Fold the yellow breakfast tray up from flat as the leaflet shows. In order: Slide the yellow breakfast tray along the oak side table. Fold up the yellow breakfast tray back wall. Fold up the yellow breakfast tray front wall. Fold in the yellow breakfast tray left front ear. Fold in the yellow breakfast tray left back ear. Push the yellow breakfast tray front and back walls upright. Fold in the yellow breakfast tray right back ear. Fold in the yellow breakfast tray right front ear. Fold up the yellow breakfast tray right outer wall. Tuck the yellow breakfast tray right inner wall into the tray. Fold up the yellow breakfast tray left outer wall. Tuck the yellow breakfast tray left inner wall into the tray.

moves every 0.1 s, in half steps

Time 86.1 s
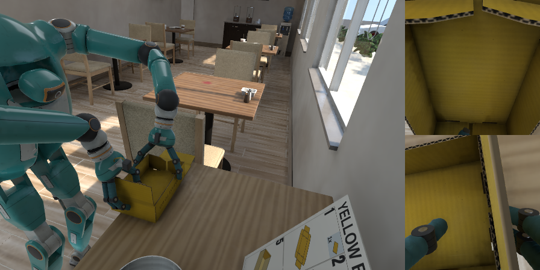C529 R457625376543590496463514408050t500466646i512533646m488534647e395541322 L469627408489595469595500469126t500580642i512421643m488423644e449549493

R497506507488484502500 Lt500485506i500511505
R498502502496496501500 Li500511504
Lt500486505i500511504
R502500502500500500500 Lt500487505i500510504m500512504
hold
R502498500502502500500 Lt500483506i500512505m500515505
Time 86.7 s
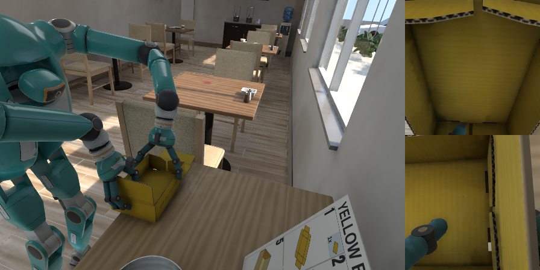C529 R456626377542590493472506404050t500466646i512533646m488533646e396540324 L469627408489595469595501469126t500580642i512421643m488423644e449549493

R503484497509512496500m500498500 Li500513505m500516505
R505470495515524495500 Lt500482506i500514505
R507466492519528494500
R507464492521528493500
R507464492521528493500 Lt500481507m500517506
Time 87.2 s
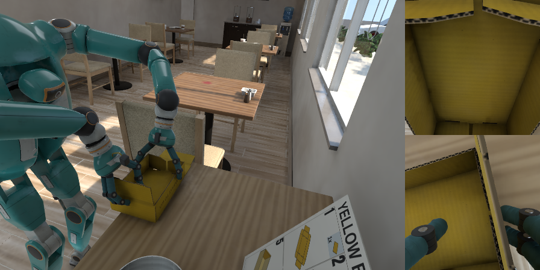C529 R458619375546589498454522414051t500466646i512533646m488534647e392539319 L469626408489594469595501469126t500579642i512422643m488423644e449549493

R507466492521528493500m500497500
R505468493521528493500
R503468493521528493500m500496500e482490483 Lt500482506i500512505m500516505
R502470491521528493500
R502470491519528494500m500494499 Lt500484506i500511505m500515505
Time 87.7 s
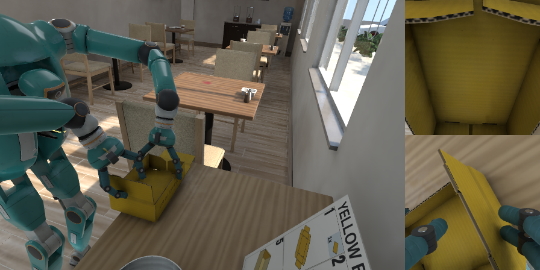C529 R459610373551586503436541435051t500466646i512533646m488535647e387537314 L469626408489594469595501469126t500579642i512421643m488423644e449549493

R500470492519528494500
R500472492521528493500 Li500512505
R500480492521528493500m500495499 Lt500485506m500514505
R500490492521528493500
R498496492521528493500m500496499
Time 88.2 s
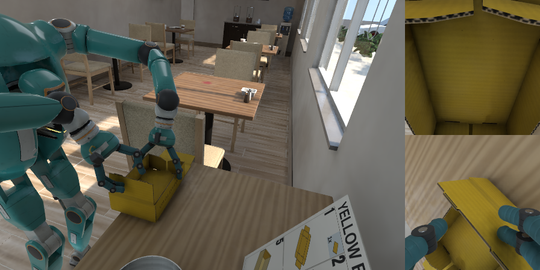C529 R459603371558582505425555463050t500466646i512533646m488532647e381539310 L469626408489594469595501469126t500580642i512421643m488423644e449549493

R497496495521528493500
R497498495519528492500
R497500495519528492500
R497504497521528493500m500498500
R497506497521528493500e489520494
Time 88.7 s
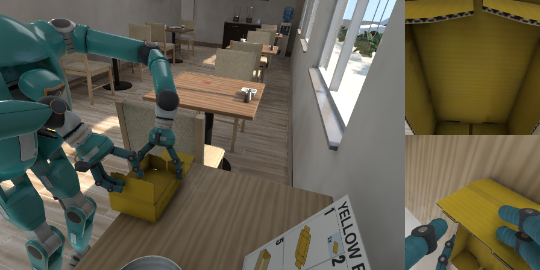C529 R458603369564576504424564496049t500466646i512533646m488531646e377545307 L469626408489594469595501469126t500580642i512421643m488423644e449549493

R498506498521528493500m500499500
R498506498519526494500
R498504498511516496500m500501500
Rm500501500
hold
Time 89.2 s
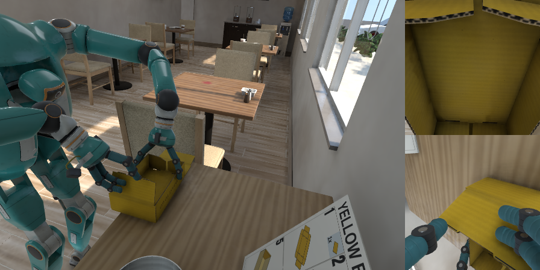C529 R458604368568573502428567518049t500466646i512533646m488531646e375549307 L469626408489595469595501469126t500580642i512421643m488423644e449549493

Rm500502501
R500506500
R500528492
R499552486500498502500m500503501
R501556487495488505500
R503548495488478511500m500505501e509496506
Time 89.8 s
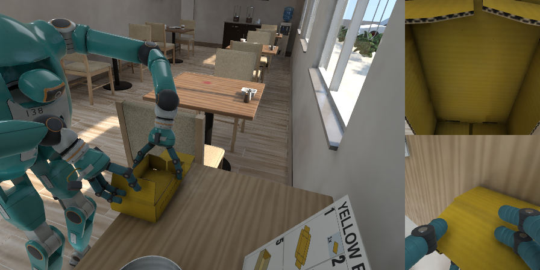C529 R458612365567574504426566514048t500466646i512533646m488529646e373553306 L469626408489595469595501469126t500580642i512421643m488423644e449549493

R503536505482474512500m500506501e521484510
R504520509479472508500m500506501
R502512512479470507500m500504500
R502508512481470506500m500501500
R503508514481470506500m500498499
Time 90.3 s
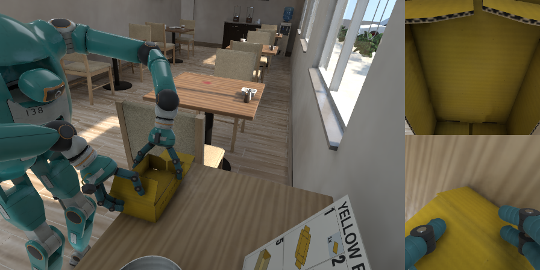C529 R458618367559580506422559482053t500464646i512533646m488536647e378549309 L469627408489595469595501469126t500580642i512421643m488423644e449549493

R501506514479470507500t500502499
R501506514479470507500
R501506514479470507500m500499500
R503508514479470507500e528478519
R502508512479470507500t500501500
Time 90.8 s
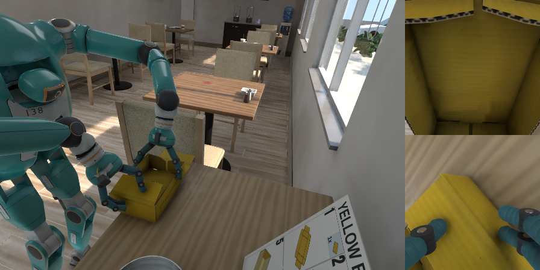C529 R459619370554584505427550453051t500466645i512533646m488534646e385544313 L469627408489595469595501469126t500580642i512421643m488423644e449549493

R501508512479470507500
R498510511479470507500
R496512509479470507500m500499500
R496514509477470507500
R496514509477470507500
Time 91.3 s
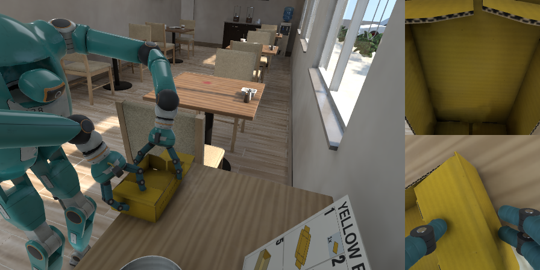C529 R459622374548587501444532423051t500465645i512533646m488533646e390540318 L469626408489595469595501469126t500580642i512421643m488423644e449549493

R496514509479472508500t500502501
R496516509479472508500
R494516509479470507500e523488524
R493514508479470507500e522486526 Lm500515506
R495514507479474507500
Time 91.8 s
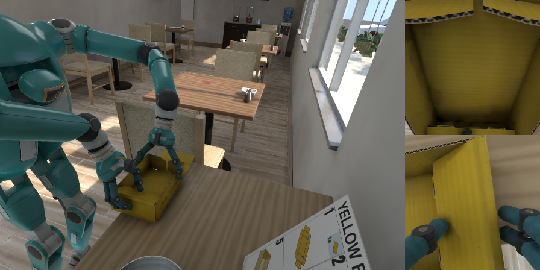C529 R457625376544590497467513407051t500466646i512533646m488534647e396537323 L469627408489594469595501469126t500580642i512421643m488422644e449549493

R497508505487484505500
hold
Rm500498500 Lt500485505i500511504
Rt500501499 Lt500486505i500510504m500515505
R498506500t500506499i500497500m500496500 Lt500487505
